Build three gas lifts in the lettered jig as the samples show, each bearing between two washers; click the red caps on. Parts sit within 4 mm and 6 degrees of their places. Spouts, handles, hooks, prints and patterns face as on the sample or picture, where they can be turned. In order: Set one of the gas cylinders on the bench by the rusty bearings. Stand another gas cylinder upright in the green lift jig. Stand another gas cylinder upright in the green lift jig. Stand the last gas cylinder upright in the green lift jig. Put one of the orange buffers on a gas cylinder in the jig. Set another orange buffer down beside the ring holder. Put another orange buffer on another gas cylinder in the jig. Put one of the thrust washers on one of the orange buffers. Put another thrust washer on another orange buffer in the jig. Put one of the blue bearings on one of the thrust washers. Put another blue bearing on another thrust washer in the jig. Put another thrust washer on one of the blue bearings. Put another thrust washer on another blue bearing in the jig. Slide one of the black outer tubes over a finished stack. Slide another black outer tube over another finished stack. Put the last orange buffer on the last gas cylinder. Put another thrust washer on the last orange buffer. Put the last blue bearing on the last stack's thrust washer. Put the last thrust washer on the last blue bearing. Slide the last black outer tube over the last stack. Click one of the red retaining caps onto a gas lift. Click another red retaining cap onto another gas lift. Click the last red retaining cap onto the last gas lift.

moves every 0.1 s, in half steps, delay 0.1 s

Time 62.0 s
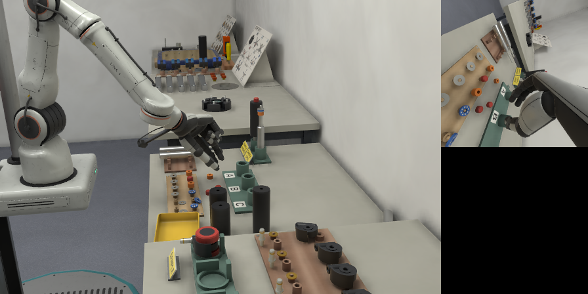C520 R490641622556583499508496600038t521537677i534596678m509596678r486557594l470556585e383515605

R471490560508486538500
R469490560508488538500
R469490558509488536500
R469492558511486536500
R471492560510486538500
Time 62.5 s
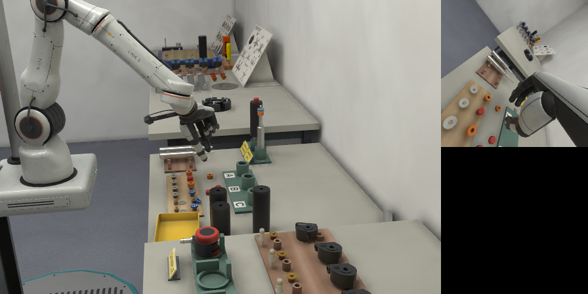C520 R480639639525596510498490599038t521537677i534596678m509596678r486557594l470556585e389517607

R471492560508488538500
R471494560509488536500
R471494560511488536500
R470494562511486536500
R471496560511486536500
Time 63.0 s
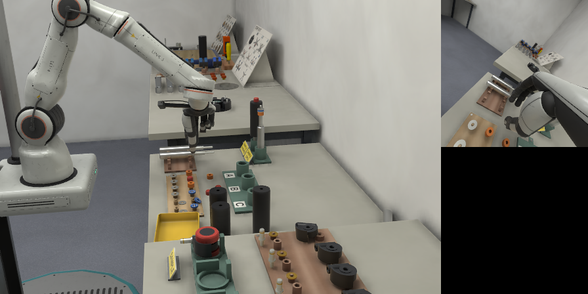C520 R470638656490598518491481598038t521537677i534596678m509596678r486557594l470556585e401522610

R471496560511488536500
R471498560508488538500
R470508562509488536500
R473530561508490529500
R479546552507494521500
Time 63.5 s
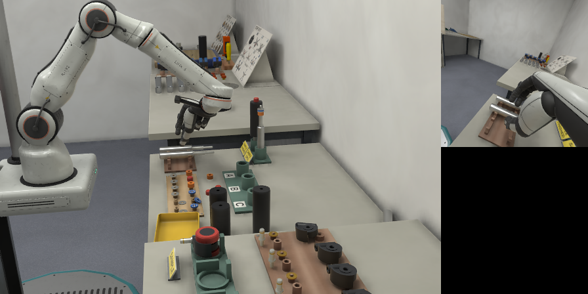C520 R461640673458588521488471595038t521537677i534596678m509596678r486557594l470556585e417532617

R488546534505498512500
R493536517
hold
R500502500
hold
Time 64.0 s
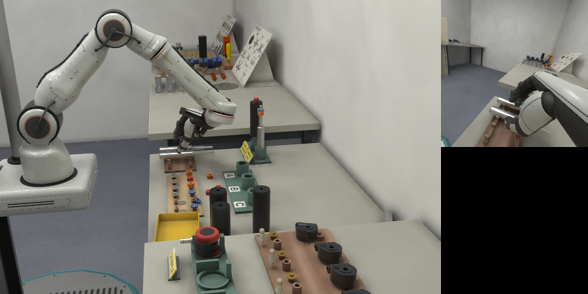C520 R460647678453585523488468594038t521537677i534596678m509596678r486557594l470556585e422537620

hold
hold
hold
R499498496
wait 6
R497514503
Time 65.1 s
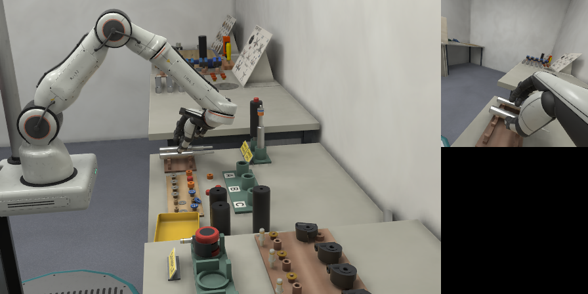C520 R460647678453585523489468594038t521537677i534596678m509596678r486557594l470556585e422537620

R497530510
R497536512
R497534512
R497530510
R498522508
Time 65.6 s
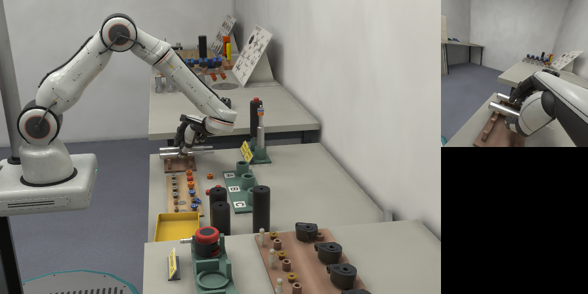C520 R459655681453585523488469594038t521537677i534596678m509596678r486557594l470556585e427541622

R497510503
R498502499
hold
hold
Rt500506500i500496500m500494500
Rt500512500i500490500m500489500
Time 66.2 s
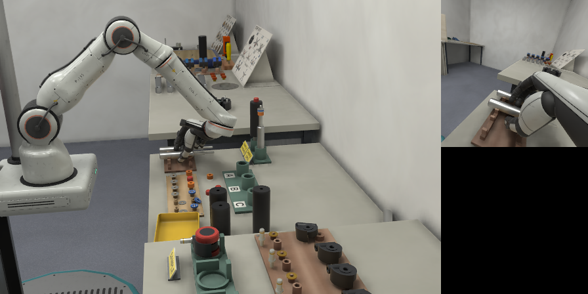C520 R459658681453585523488468594038t521537677i534596678m509596678r486557594l470556585e427542622

Rt500512500i500489501m500488500
Rt500511500i500489500m500488500
Rt500505498i499499499m500497498
Rt502520493i498494497m499492495r500500497l501500497
Rt503533487i497488495m499486492r500500496l501501496
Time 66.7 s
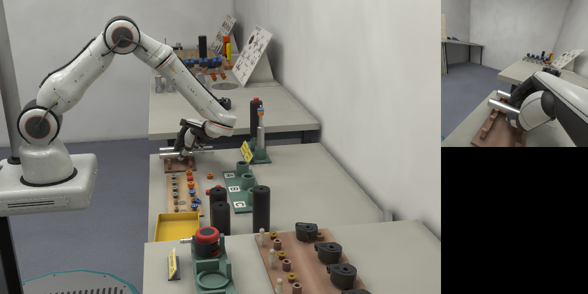C520 R459658681453585523488468594022t521544677i534588678m509587679r486557594l470556585e427542622

Rt504535486i498485494m499483492r500500496
Rt504535487i498483494m499481492r500500496l501501496
Rt504534487r500500496
Rr500501496l501501497
Rr500501496l500501497
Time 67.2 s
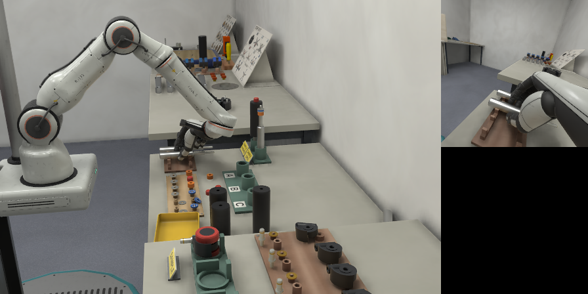C520 R459658681453585523488469594019t521547676i534588677m508587678r486557587l470557579e427542622

hold
R499488496r500501496l500501497
R501470490
R506448477500502494500r500501497l500501497
R517432463497504487500r499501497
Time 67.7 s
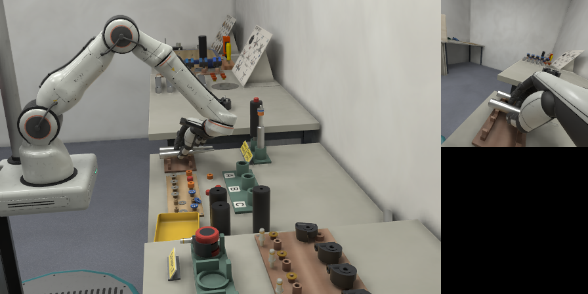C520 R460654680454586523489469594019t521547676i534587677m508587678r486559582l470559574e424539621

R526432453494508478500
R532454451492510471500r499502499
R536472454493512467500
R538478453493512465500
R536478454491512464500
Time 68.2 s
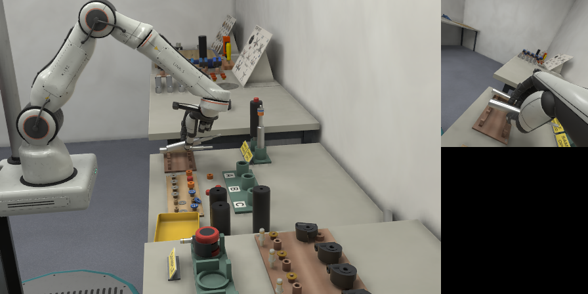C520 R469642668478595521491477597019t521547676i534587677m508587678r485560580l469559573e409526614

R536478454491512464500
R535480456491510464500
R538482454491512464500
R537480456491512464500
R535480456489512464500
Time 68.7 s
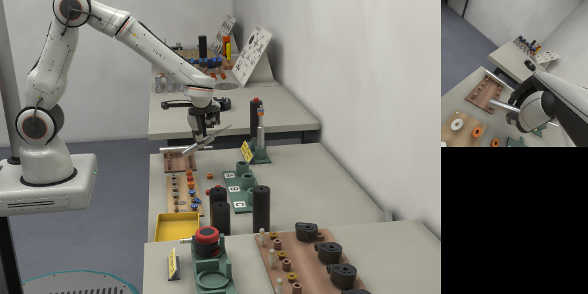C520 R482638655513598514496486599019t521547676i534587677m508587678r485561580l469559573e395519610

R535482456489512464500
R537482456491512464500
R539482457492512462500
R537484456492512462500
R537484456491512464500
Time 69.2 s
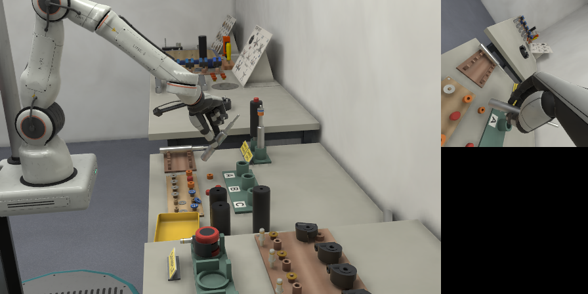C520 R494634642546589503504495600019t522547676i534587677m508587678r485561580l469559573e383516609

R539484457491512464500
R539486459491514464500
R537488458493514465500
R539488457493512465500t502534487m500481491r500501499
R542488456492512462500
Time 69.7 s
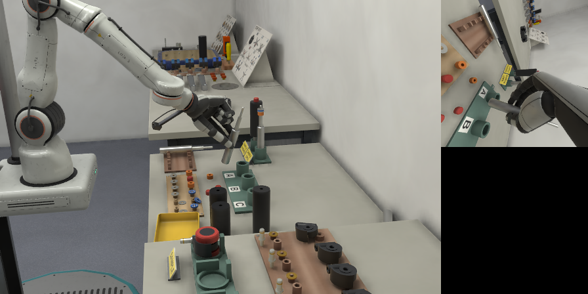C520 R506629630571569490516499599019t522547676i534587677m508587678r485561580l469559573e381515608

R539494459491512464500
R536506462493512467500
R529520471492510475500
R515532483496506486500
R503526497
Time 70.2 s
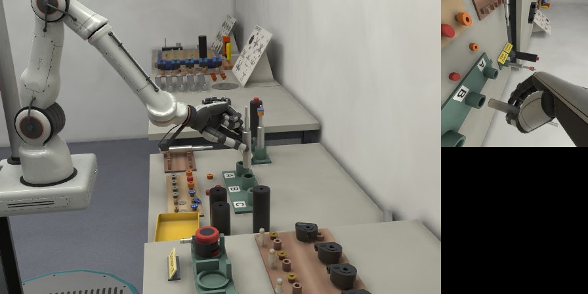C520 R516631619585547478525501597019t522547676i534587677m510587678r486561580l469559573e390517607

R499512502
hold
hold
R498496499
hold
hold
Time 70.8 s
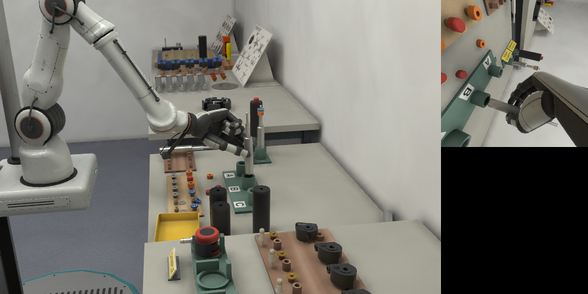C520 R516633619586546477525500597019t522547676i534587677m510587678r486561580l469559573e392518607

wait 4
R498498499
R498500499501500498500
R498504499
R498506499
R498506499
R498504499
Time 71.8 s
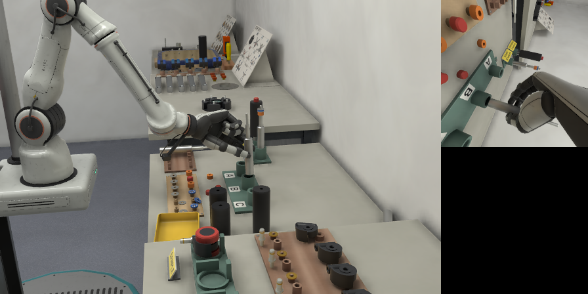C520 R516635619586545477525500597019t522547676i534587677m510587678r486561580l469559573e393519606

R498504499
R498502499
R498502499
R498504499
R498498499
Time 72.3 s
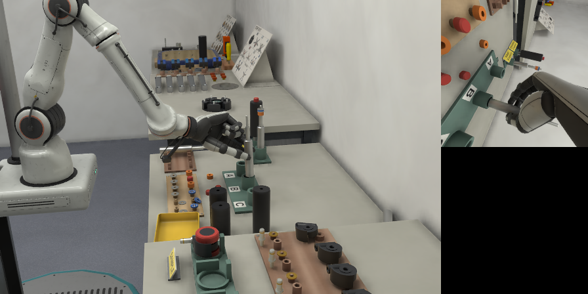C520 R516636619586545477525500597019t521547676i534587677m510587678r486561580l469559573e395519606

hold
hold
hold
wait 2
R500490500502498501500
R500484500
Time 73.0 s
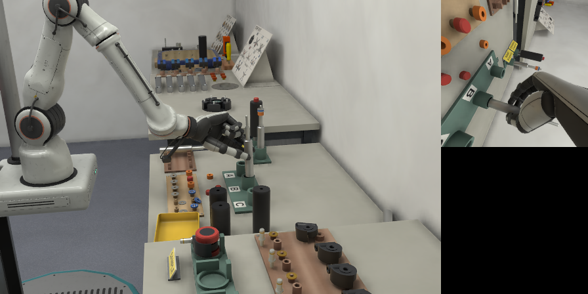C520 R516636619586546478525500597019t521547676i534587677m510587678r486561580l469559573e394519606

R500486500
hold
hold
hold
R500498500t504534487i497485495m498480490
R504500501
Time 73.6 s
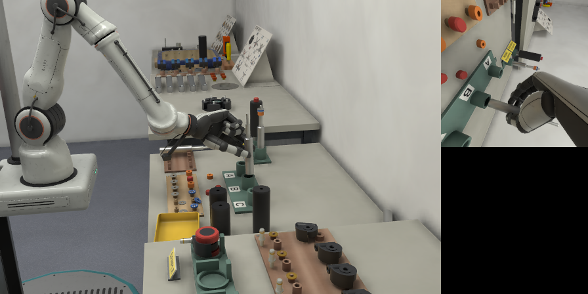C520 R517634619586546479525499597019t521547676i534587677m510587678r486561580l469559573e393518606

R504502501
R500502500
R498502499501500498500
R498502499
R498502499
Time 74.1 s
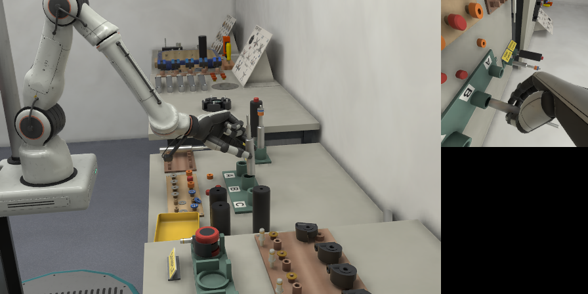C520 R517635620586546479525499597019t522547676i533587677m509586678r486561580l469559573e395519606

R498502499
R498504499
R498498499
hold
hold
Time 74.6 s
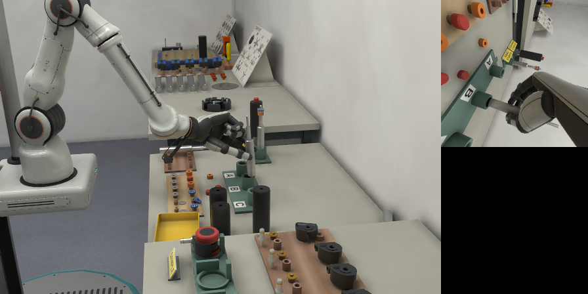C520 R517636620586545479525499597019t522547676i533587677m508586678r486561580l469559573e395519606

hold
Rt502534487
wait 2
R498492499
R499486498499502502500
R499484498
hold
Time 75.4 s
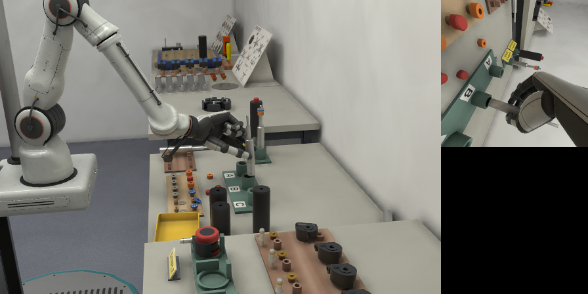C520 R517635619586546478525499597019t522547676i533587677m508586678r486561580l469559573e393519606

hold
hold
R496498499
R490500497
R488500497
R490500497
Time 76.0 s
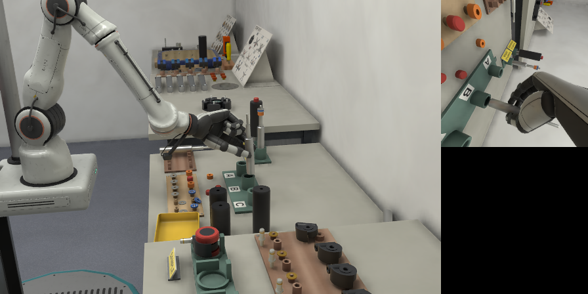C520 R516634619586546478525499597019t522547676i533587677m508586678r486561580l469559573e393518606

R494500498
R496502499
R498504499
R498504499
R498504499
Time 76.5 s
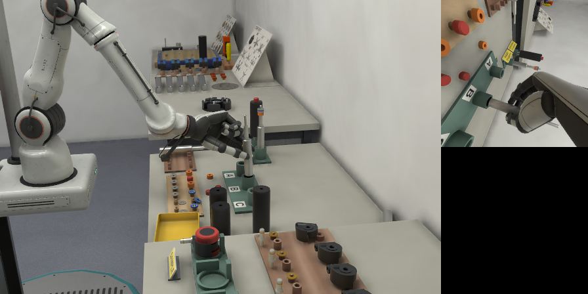C520 R515636619586546478525499597019t522547676i533587677m508586678r486561580l469559573e393519606

R498504499
R498504499
R498504501
hold
hold
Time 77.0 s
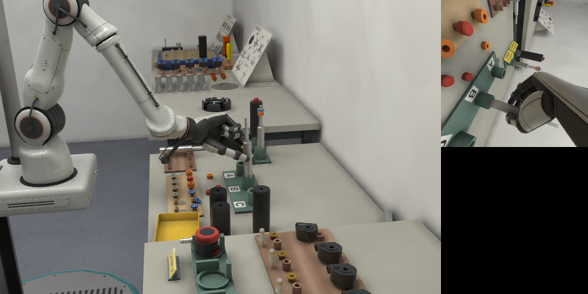C520 R515637619586546478525499597019t521547676i533587677m508586678r486561580l469559573e395519606

Rt501534487i498485495
hold
R500500500
R499512498
R499522498
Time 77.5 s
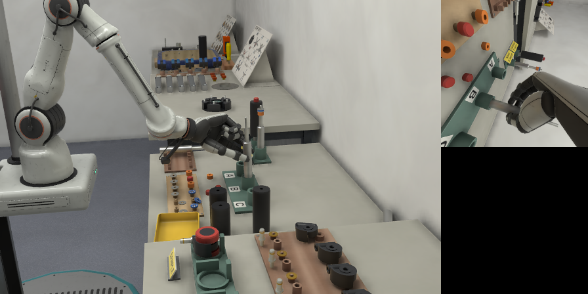C520 R515638619586546478525499597019t521547676i534587677m509587678r486561580l469559573e396519606

R498532499
R498530499
R498524499
R498514499
R498506499
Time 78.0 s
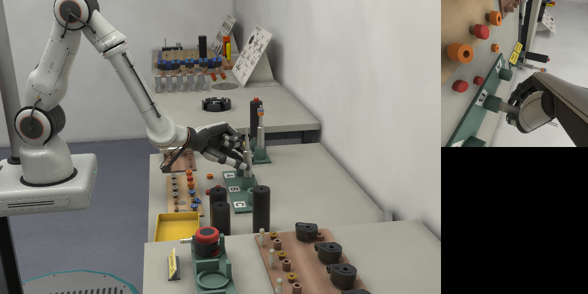C520 R515645619586546478525499597019t521547676i534587677m509587678r486561580l469559573e403523605

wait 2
Rt501529489i498488496m499483491
R496498499t500512497i499495499m500493497
Rt500499500i500501500m500501500
Ri500501500
Rt500498500i500502500m500501500
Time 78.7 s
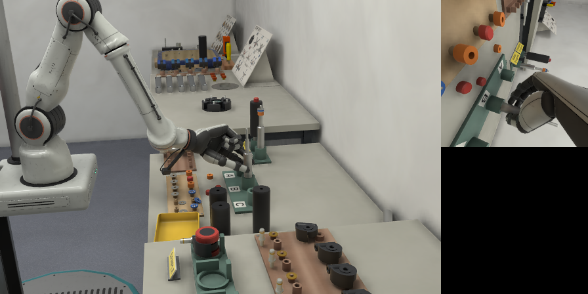C520 R515646619586546478525499597023t521545677i534589678m509589679r486561580l469559573e403523605

Rt500498500i500502500m500501500
Rt500495500i500504500m500504500r500500501l500500501
Rt500493500i500508500m500508499r500500504l500500504
Ri500506500r500499506l500498504
Ri500503500m500504499r500497510l501497508
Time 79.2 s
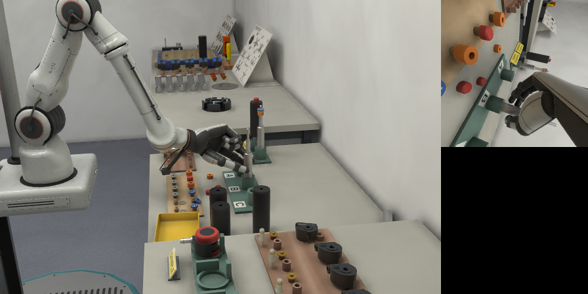C520 R515646619586546478525499597037t521538677i534596678m509596678r486561583l469559576e403523605

Rl501498505
Rm500499500r500500504l500501504
Rr500500503l501500502
Rl501500502
R496498501
Rr500499502l500499502
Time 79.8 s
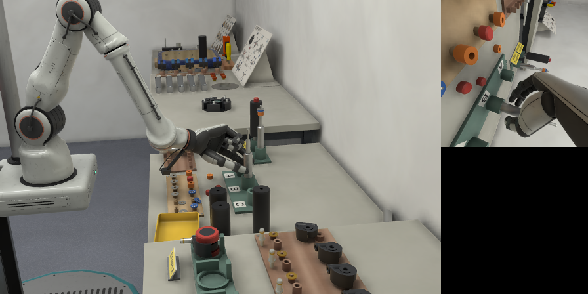C520 R515646619586546478525499597038t521537677i534596678m509596678r486558592l470557583e403523605

R494498500
R482492503501500502500
R467484507502500509500l501500501
R445474518504498516500
R428470528506496522500
